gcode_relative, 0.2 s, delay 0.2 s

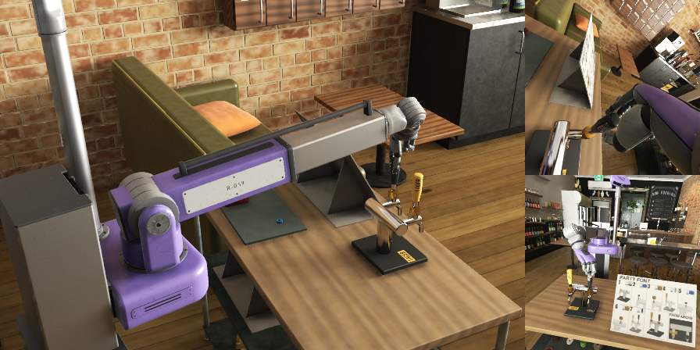R 828 3 1061, -1 0 -100, 62 78 -1, 22, tips 14 29 121, 24 67 123, 5 67 123, -8 29 65, -17 31 57. Base. Camera -367 -1189 1886, 46 76 -46, 84 -54 -4

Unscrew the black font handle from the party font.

G91 G1 X-0.6 Y0.0 Z-0.8 A0.0 B0.0 C-22.6 S29.5
M100 (thumb) 0.3 -4.4 0.2
M100 (index) 0.5 4.1 0.1
M100 (middle) -0.2 4.1 0.5
